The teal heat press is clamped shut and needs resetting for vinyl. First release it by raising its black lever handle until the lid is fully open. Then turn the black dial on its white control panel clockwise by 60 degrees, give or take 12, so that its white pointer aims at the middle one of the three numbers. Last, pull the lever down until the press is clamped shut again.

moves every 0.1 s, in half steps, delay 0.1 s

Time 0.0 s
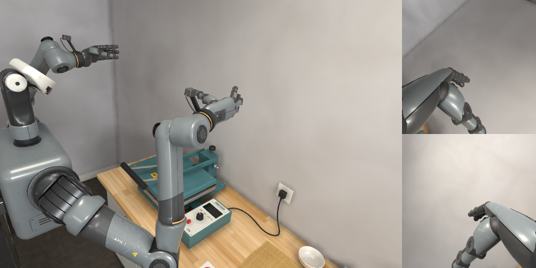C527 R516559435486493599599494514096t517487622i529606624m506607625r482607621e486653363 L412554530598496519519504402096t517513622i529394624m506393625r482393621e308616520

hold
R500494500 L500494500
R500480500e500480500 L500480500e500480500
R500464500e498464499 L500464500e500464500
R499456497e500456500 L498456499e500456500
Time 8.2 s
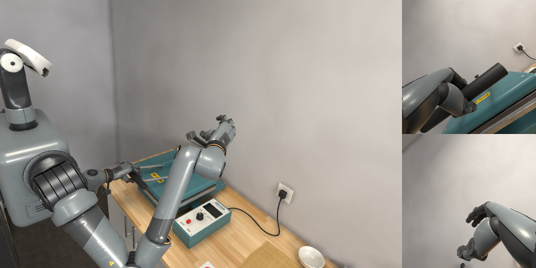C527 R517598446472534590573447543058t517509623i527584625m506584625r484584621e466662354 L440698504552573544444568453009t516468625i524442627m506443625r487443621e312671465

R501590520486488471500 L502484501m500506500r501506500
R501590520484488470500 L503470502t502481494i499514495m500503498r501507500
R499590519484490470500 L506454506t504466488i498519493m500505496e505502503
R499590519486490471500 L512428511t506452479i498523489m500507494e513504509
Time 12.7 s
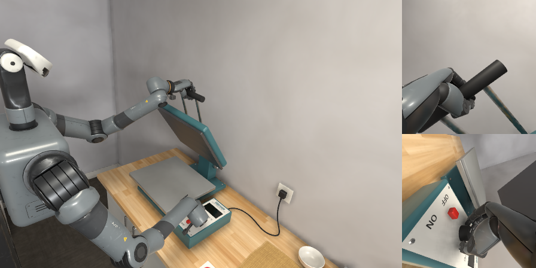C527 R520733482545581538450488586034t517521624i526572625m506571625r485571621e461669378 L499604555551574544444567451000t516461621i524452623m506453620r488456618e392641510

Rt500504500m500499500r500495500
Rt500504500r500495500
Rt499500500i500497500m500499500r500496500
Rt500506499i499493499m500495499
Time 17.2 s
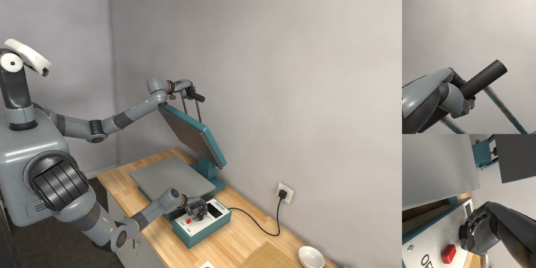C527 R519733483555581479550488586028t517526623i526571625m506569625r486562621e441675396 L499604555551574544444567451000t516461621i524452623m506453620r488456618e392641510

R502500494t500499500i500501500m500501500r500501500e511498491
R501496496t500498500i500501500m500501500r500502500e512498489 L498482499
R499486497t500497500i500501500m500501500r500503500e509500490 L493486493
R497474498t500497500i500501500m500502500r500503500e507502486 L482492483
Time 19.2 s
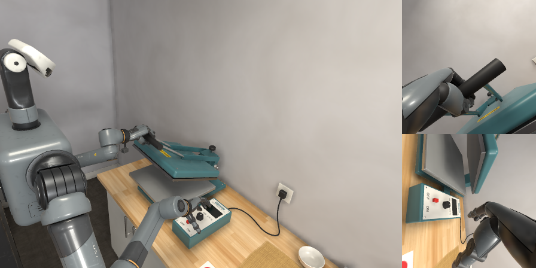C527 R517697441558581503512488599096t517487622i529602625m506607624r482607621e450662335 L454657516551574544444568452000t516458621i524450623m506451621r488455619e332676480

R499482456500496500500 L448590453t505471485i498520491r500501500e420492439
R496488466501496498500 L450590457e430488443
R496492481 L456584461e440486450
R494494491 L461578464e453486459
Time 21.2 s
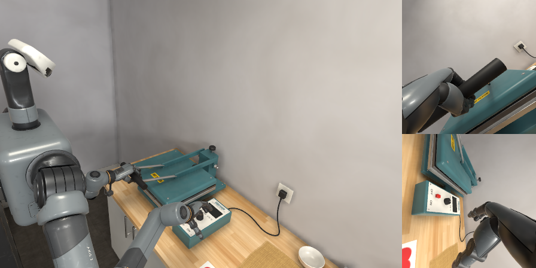C527 R518695435558581504509488599096t517487622i529603624m506607624r482607621e449657329 L441700506552572545445569453000t516459621i524450624m506452621r488456619e314672464

hold
hold
hold
hold
R492494494
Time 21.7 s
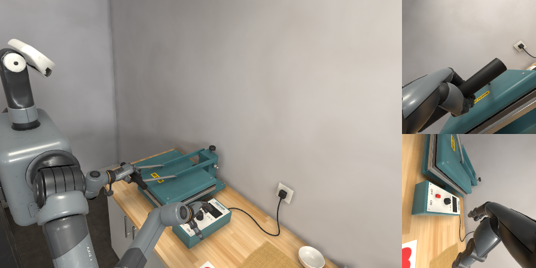C527 R518696435558581504509488599096t517487622i529603624m506607624r482607621e449657329 L441700506552573545445569452000t516459621i524450624m506452621r488456619e314672464

R488492492
R487492491
hold
hold
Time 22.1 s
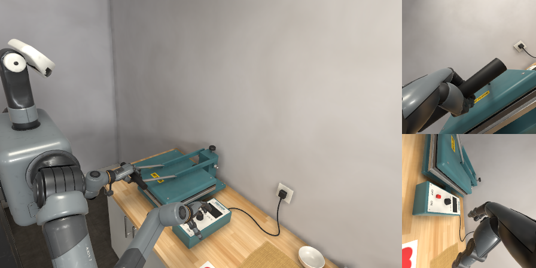C527 R517695434558581504509488599096t517487622i529604624m506607624r482607621e449657328 L441700506552573545445569452000t516459621i524450624m506452621r488456619e314672464

R493494496
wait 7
L484486484t504477489i499515493m500502499
L486480486t501492497i500505498m500501500
L484478484t500501500i500499500m500499500r500499500
L484478484i500498500m500498500r500498500
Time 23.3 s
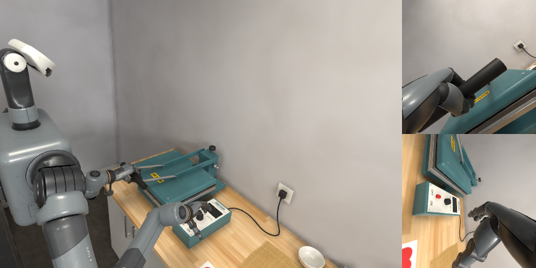C527 R517695435558581504509488599096t517487622i529604624m506607624r482607621e449657328 L441700505551573545445568452000t516461622i524450624m506452621r488456619e313672464

L485480483t500500499i500499500m500497500r500497500
L487484484i500499499m500497500r500498500
L488484485t500500499i500495499m500492501r499493501
L485480483t501508500i501486499m500485503r498482500
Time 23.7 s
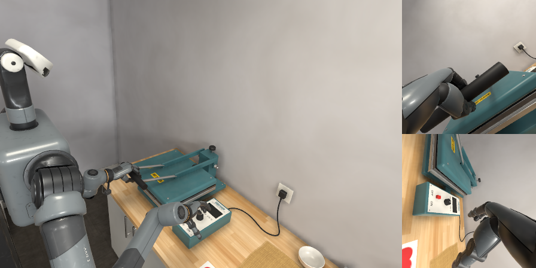C527 R516695434559581504509488599096t517487622i529604624m506607624r482607621e449657328 L439697504552573545444568453005t516468623i524444625m506449621r487450620e312671463

L477470477t501515500i502481499m500484503r498476499
L470460473t501522500i502477500m500482502r497472498
L471448475497500505500t501526498i502481500m500478500r498475498
L478436485492498509500t501522499i502483501m500475500r498481500e485492483
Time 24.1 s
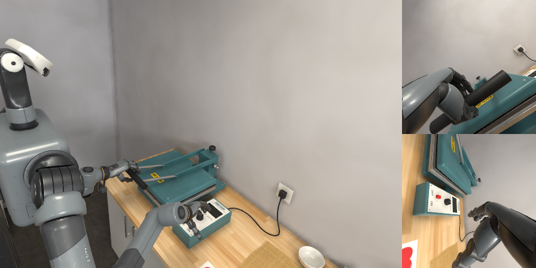C527 R516694434559581505509488599096t517487622i529604624m506607624r482607621e449657328 L435690500552573544444568453043t517486623i526423624m506429624r485422620e307668459

L490422501492498509500t500516500i502484501m500478500r499485501e501502503
L499414512493500510500t500512500i502483500m500481500r499487501e516510523
L505418518494500508500t500510499i502484498m500484500r499489501e528516533
L506434516496500507500i501490498m500489500r499489500e533516534
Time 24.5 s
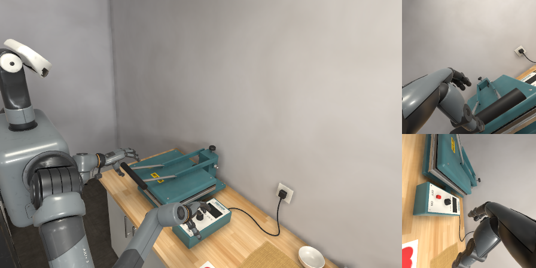C527 R516694434559581505509488599096t517487622i529604624m506607624r482607621e449657328 L433673500546579540440561449090t517508623i528402625m506401624r483402621e309670463

L504462508i501495499
Li500498500
Lr500499500
hold
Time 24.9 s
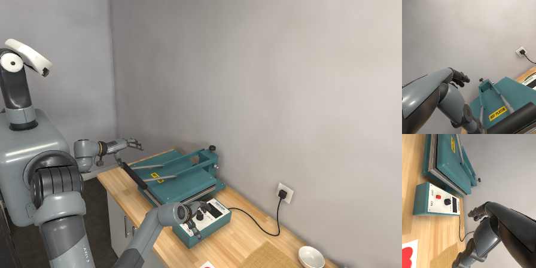C527 R516694434559581505509488599096t517487622i529604624m506607624r482607621e449657328 L434666502544581538438559448096t517513622i529393623m506393624r482393621e312671465

hold
L499500502
hold
hold
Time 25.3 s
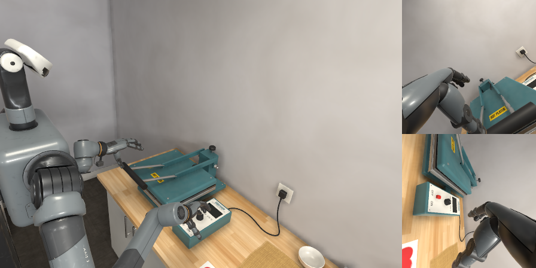C527 R516694434559581505509488599096t517487622i529604624m506607624r482607621e449657328 L433666502544581539438559448096t517513622i529394623m506393624r482393621e312671465

hold
hold
hold
hold
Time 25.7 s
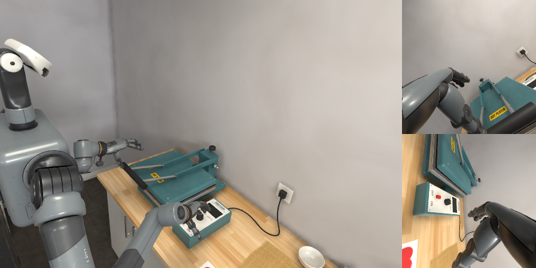C527 R516694434559581505509488599096t517487622i529604624m506607624r482607621e449657328 L433666502545581539438559448096t517513622i529394623m506393624r482393621e312671465

hold
hold
hold
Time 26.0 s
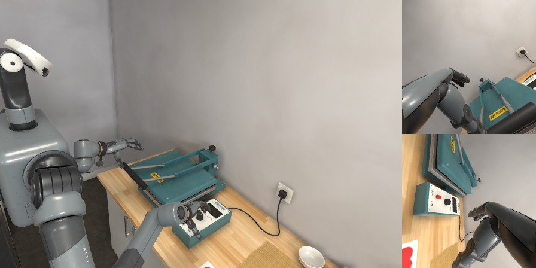C527 R516694434559581505509488599096t517487622i529604624m506607624r482607621e449657328 L433666502544581539438559448096t517513622i529394623m506393624r482393621e312671465

hold
hold
hold
hold
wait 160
done
